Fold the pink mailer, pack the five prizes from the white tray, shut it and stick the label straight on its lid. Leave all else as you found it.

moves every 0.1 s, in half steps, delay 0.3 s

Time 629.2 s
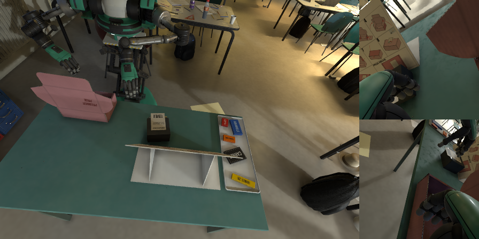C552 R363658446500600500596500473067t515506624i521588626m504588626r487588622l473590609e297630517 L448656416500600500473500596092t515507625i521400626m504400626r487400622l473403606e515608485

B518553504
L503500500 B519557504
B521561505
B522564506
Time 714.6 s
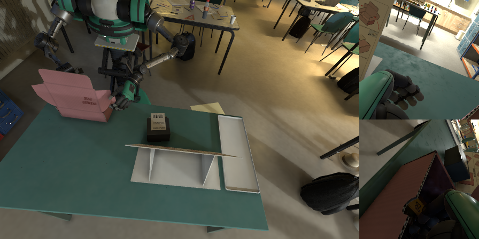C552 R394690410498592462600499493000t514543623i522552625m504551625r488551622l472553609e314649489 L430655390420553472467500594045t514483624i521422625m504423625r488422622l473419609e513629494

L446496493500528500500t503499500i500503500m500503500r500503500l500501500
L449498495500518500500t503494500m500501500l500503500e474500468
L456500495500508500500t503486498i500506499m500503499r500505500l500506500
L466500495t503477495i500511498m500506498
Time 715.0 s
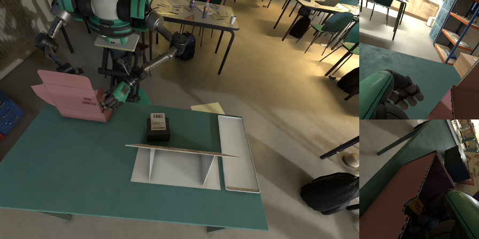C552 R394690410498592462600499493000t514543623i522552625m504551625r488551622l472553609e314649489 L420654391415553493493500600048t513486624i521422625m504423625r488422622l473420609e510624488

L476502495t503478495i500512498m500507499r500505500l500505500
L482502494t502486496r500505500l500505500
L481502496t502490498i500510498m500506500r500505500l500505500
L482500497t501491497i500511497m500506499r500506500l500506500
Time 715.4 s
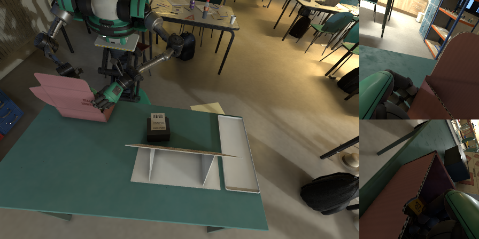C552 R394690410498592462600499493000t514543623i522552625m504551625r488551622l472553609e314649489 L412653391415553499499500600025t515469622i521430624m504428624r488427622l473425609e505624482

L486500495t502491497i500511497m500506499r500505500l500505500
L488500493t502490497i499510498m500505499r500505500l500505500
L488500493t502490497i499509498m500504499
R496514499 L486500495t503489497i500509498m500504500r500503500l500503500
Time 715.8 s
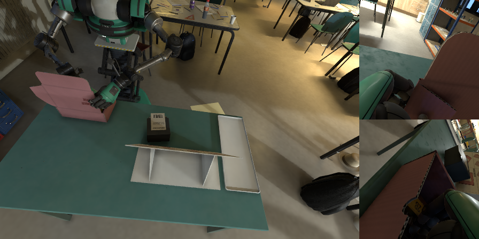C552 R394690410498592462600499493000t514543623i522552624m504551625r488551622l472553609e314649489 L409654390415553498498500600008t515460620i521438623m504436624r488434622l473432610e504625481

L486500495t503487495i500511497m500505499r500503499l500503500
Lt503486494i500512496m500506498r500505498l500503500
Rt501503499i501504502 Lt503488495i499511496m500506498l500503500
Rt501503499 Lt503486495i499511496
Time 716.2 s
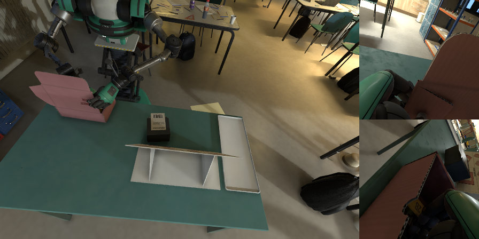C552 R393691409498592462600499493000t514542624i521550624m504551625r488551622l472553609e314649489 L407654389415553498498500600002t514457620i521441624m504439624r488438622l473437610e502625480

Lt504484494i500512496m500506498
Rt501503499 Lt504483493i500513496m500507498l500502500
Lt504482492i500514495
Ri501505502 Lm501508497l500502500
Li499514494
Rt500503499i501506502
hold
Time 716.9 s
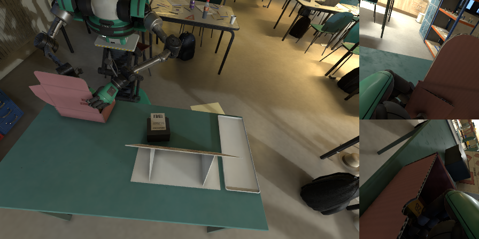C552 R393691409498592462600500493000t513541624i521549624m504551625r488551622l472553609e314649489 L407653389415553498498501600001t514458621i521442624m504440624r487439622l472441610e502625479

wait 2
L494502501503502500500t505483493i500513495m500508496
Rt501502499 L496502499t504486495i500510497m500507497
L496502499500502500500t503492498i500507498m500506498r501502499
L497502500500502500500t502496499i499505499m500504499r500501500
Rt500502499 L498502499t501498499i500502499m500501499
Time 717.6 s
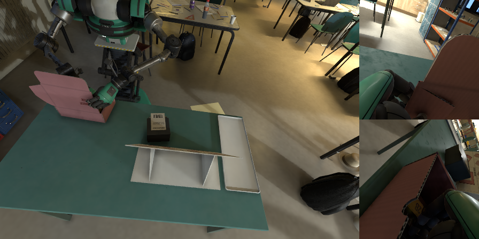C552 R393691409498592462600500493000t513541624i521549624m504551625r488551622l472553609e314649489 L407653389415553499499500600001t514458621i521442624m504441624r487439622l472442610e502625479

L498502499501502498500t500499499i500500499m500500499r499500500
L498502499500504500500t500500499i500499499m500499499r500499500l500499500
R498508503 L501502498
R490484507502504501500 Lm500499500r500498500l500498500
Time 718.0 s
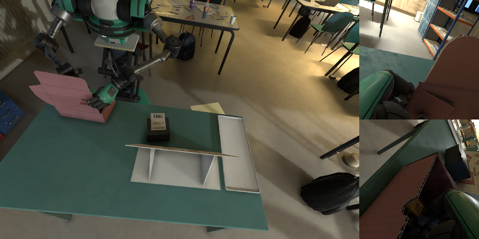C552 R393691409498592462600499493000t513540623i521549624m504551625r488551622l472553609e314649489 L407653389415553500500500600003t514460622i521442625m504440625r487439622l472442610e502625479

R483452513502508501500e474480501 L504502498501502498500t500503500i500497500m500496500r500496500l500495500
R476422522t501507497i500499499m500499499 L506500499t500514502i500489501m500490501r500491500l499488500
R471414536501506498500t501512495i499494497m500497498 L509500501t501511502i500492501m500495501r500497500l500493500
R461428533505510494500t500507497i499496498m500499499r500502500l500501500 L513500502t501516502i500491501m500493501r500494500l501491500
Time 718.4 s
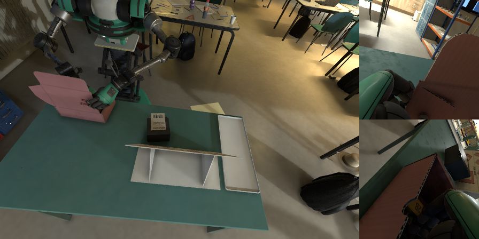C552 R392688410496593463600500491000t513541623i522554626m504551625r488551622l472553609e314648489 L407654388415552501502500600007t514461622i521440624m504439624r487437622l472440610e501626479

R452446525507518488500t499495501i500503501m500504500r500505500l500505500 L515500503t501512501i500497500m500498500r500498500l501495499
R444468516510524483500t499489502i501507501m500506500r500507500l500507500 L519500504t501516500i500493500m500492500r500492500l500491499
R437480511513528479500t499489502i501507501m500506500r500506500 L526500504500498500500t501509500i500498500m500497500r500497500l500496500
R437484508513530479500t500491502i499506501m500506501r500506500l500505500 L546496504500494500500t501507500i500495500m500494500r500494500l500494500
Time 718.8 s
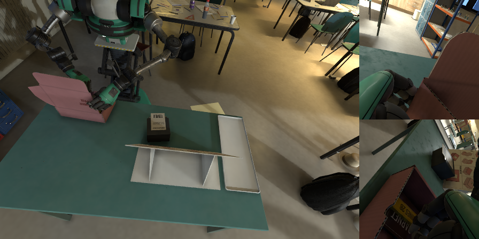C552 R385673416497593464599497484000t514544621i522553624m504551625r488552621l473554609e305643491 L410654389415553502502500600032t515477624i521429625m504430625r487430622l473429610e502626480

R438484507511532478500t501495501i499504501m500505501r500505500l500504500 L565490503498492499500t500497500i500498500m500498500r500498500l500497500
R440484508511532478500t501496500i499503500m500504500r500504500l500504500 L569484508496498495500t500495500l500498500
R437484508511532478500t501498500m500503500l500503500 L560484516491506489500i500502500m500502500r500502500l500502500
R437484508511530478500t501497500i500503499m500503500r500503500l500504500 L540490527484512481500t500496500i500501500m500501500
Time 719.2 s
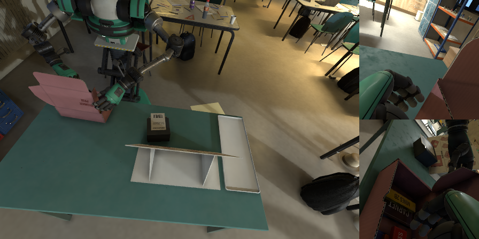C552 R373668419504596471592485464012t513533624i522561626m504559625r488560621l473561609e295643500 L417653389415553500499500600050t516489624i521424625m504424625r487424622l473422609e505625483

R437486508511530478500m500503500r500503500 L521496535480516476500t500490499i500505499m500503499r500504500l500504500
R437486508512530477500t501497500i500504500m500504500r500504500l500504500 L512498541480520473500t499496500i500503500m500503500
R437486508512530477500t500497500e465468548 L513500544480520470500t500496500m500501500r500504500l500504500e522478524
R437486508511532478500t501497500i499503500m500504500r500504500l500504500 L513500544478520472500t501488498i500506499m500504499
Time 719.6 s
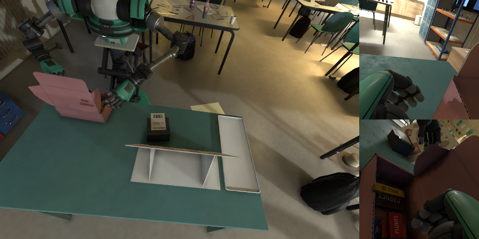C552 R360665421514596476578475443019t514529624i522564625m504563625r488564621l473566610e287640510 L428651393421561498504508600043t516483624i521425625m504425625r487425622l473423609e512623489

R440486508513532479500i499503500 L513498544480520473500t500497500i500503500m500504500r500504500l500504500
R445488504513530479500t500497500i500503500m500503500r500504500l500503500 L510500544480520473500t499499501i500503501l500503500
R448488500511530478500i500503500m500503500l500503500 L511500543478520472500t499501501i500502501m500503501r500504500l500504500
R458492494511530478500t500497500r500502500 L511502543478520472500i500504500m500504500l500503500
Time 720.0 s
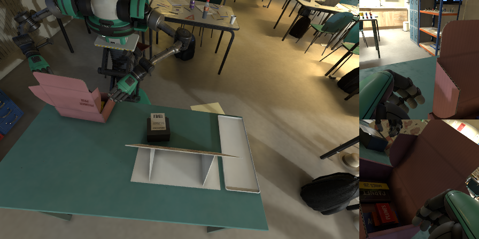C552 R347662423525595480558469424027t515526624i521568625m504568625r488568621l473570610e280634521 L431652402435576498521521595028t516472623i521431624m504428624r487429622l473427609e516619495

R465494487512530477500t500497500i500502500m500503500r500502500l500502500 L509502541481520471500t500495499m500502500r500503500l500504500
R469494485514530478500 L500506534480522473500t500499500i500502500m500502500l500502500
R470494483514530478500t500498500i500502500m500502500r500502500l500502500 L490508525480526476500t500499500i500502500r500503500l500503500
R470494483511530478500 L479510515482528477500t501490497i500506498m500503499
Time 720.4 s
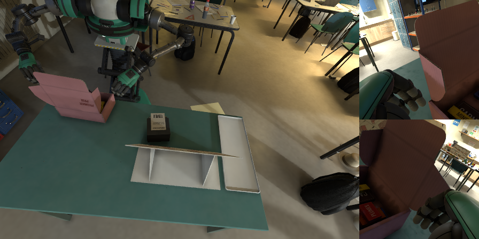C552 R338659422535592481534468412033t515523624i521571625m504571625r488571621l473574610e276628528 L434652411451587493539529587024t515473624i521434625m504433625r487434622l473431609e520616501

R472496484512530477500t500498501i500502500m500502500r500502500l500502500 L472510507484528478500t500497500i500503500m500504500r500503500l500503500
R471496486514530478500 L469512505484528478500t500501500i500500501m499500500
R469494485514530478500t500498500i500502500m500502500r500502500l500502500 L471514506481528479500t500497500i500502500m500501500r500502500l500502500
R469494485511530478500 L472512507481528479500t500500501i500502500m500503500
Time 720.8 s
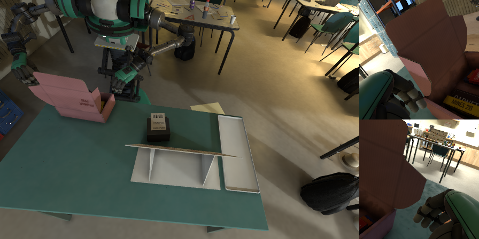C552 R333658419545587480512472405037t515521624i521573625m504573625r488573622l473575610e275627530 L433654415464592488557532576018t515469623i521437625m504435625r487436622l473434609e521615502

R471496486511530478500t500498500i500502500m500501500r500502500l500502500 L472512507481528479500t500498500i500503499m500501500r500502500l500502500
R471496486513530479500m500501500 L471512506481528479500t501489497i500507498m500504499
R472494484514530478500t500498500i500502500m500502500r500502500l500502500 L471514506484530478500t500498501i500502501m500504501r500502500l500502500
R473494483512530477500 L471514506484530478500t500498500i500500501m500501500e484500474
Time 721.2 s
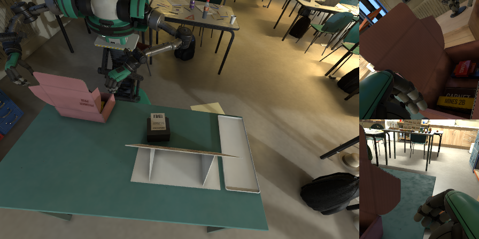C552 R326657416555580477484482403042t515519624i521575625m504576625r488576622l473578610e275626530 L427657416477595481578530556012t515466623i521440625m504438625r487439622l472437609e518617497

R478494479508532479500 L472514507481528479500t500493498i500504499m500503499r500502500l500502500
R490494466503532480500 L472512507481528479500t500502501i500501500m500501500l500502500
R504492451496532482500 L471512509483528480500t500498499i500503499m500502500r500503500l500503500
R513494438490534483500 L472514507484528478500t499505502i500499501m500500501l500502500
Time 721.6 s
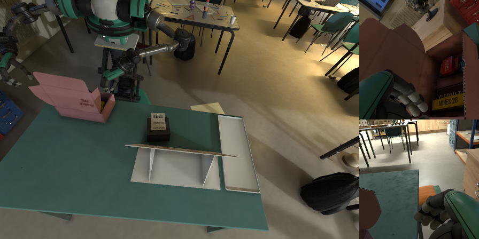C552 R320656412562573470461495408046t514517624i521577625m504577625r488578622l473580610e275627530 L421660417487595472591522534005t516462623i521443625m504441625r487441622l472439609e515619492

R519492433487534483500 L471516506484528478500t500501500r500504500l500504500
R522492432487534483500 L467518501484528481500t501492498i500504499m500502499r500504500
R522494432489532485500e561560443 L461524496487526483500t500498501i500504500m500505500r500504500l500504500
R525496432493524490500e559542439 L443538483498520489500i500504500
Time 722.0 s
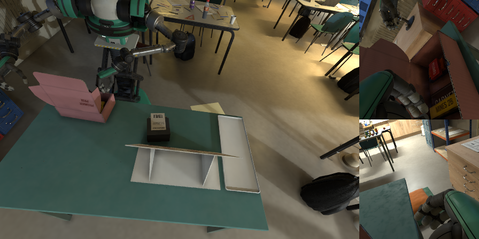C552 R321654400562563453441499420046t514516624i521577625m504578625r488578622l473580610e280637525 L416663418495592461599510512002t515461623i521445625m504442625r487444622l472442609e511620487

R528498438495514494500 L428550470506516495500t499500501m500504500
R519500460497508498500 L427560464511512498500t500495499i500504499m500501500
L436564468510510500500t502483493i499510496m500504498
L460564481506506499500t503473487i498515493m501507496
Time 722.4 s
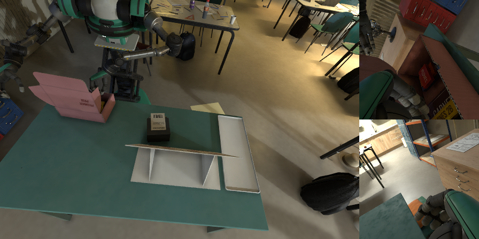C552 R326652386557554438426501432046t514516624i521577625m504578625r488578622l473580610e291648513 L406669416498590457600500495000t515460624i521447626m504447625r487448622l472446609e503622479

L482564494t503481492i499512495m500505498
L497556498t503491497i501508497m500502499
L500544500t502501500i503503500m500499501
L500524500e499504502
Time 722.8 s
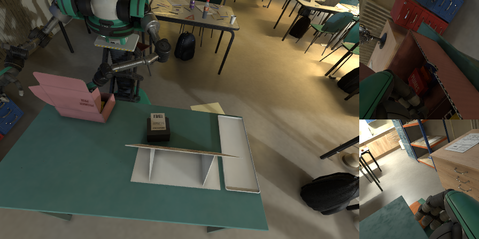C552 R328653382556553436425501434046t514516624i521577625m504578625r488578622l473580610e296651508 L395683410496593463599499489000t513455623i518447625m504449624r487449622l472447609e488629471

hold
hold
Lt501497499
Li501499500
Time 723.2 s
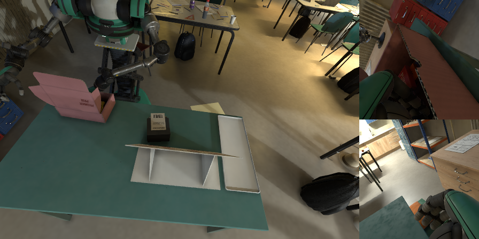C552 R328652383556553436425500434046t514516624i521577625m504578625r488578622l473580610e296651508 L394689410495592462599500489000t514459624i521450626m504448625r487449622l472447609e487632471

hold
R500500497
R498500496 Li500499500
hold
hold
